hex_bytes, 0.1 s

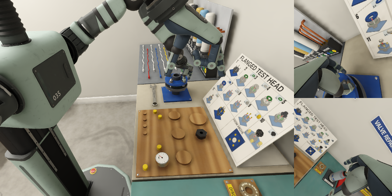R 81 147 276, -1 100 0, 99 1 -12, 61, tips 13 -11 103, 13 89 104, 5 37 62, -9 34 56. L 191 457 778, 0 100 0, -70 0 -72, 18, tips 13 -18 104, 13 -60 106, 6 -37 62, -8 -34 56. Base. Camera 573, -4 59 81, 100 6 0

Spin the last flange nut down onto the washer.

8037FB7FD8008008003F88008008008008008008008008008008008007917FA800800800800C708008008008008008008008008008008008008008007FD
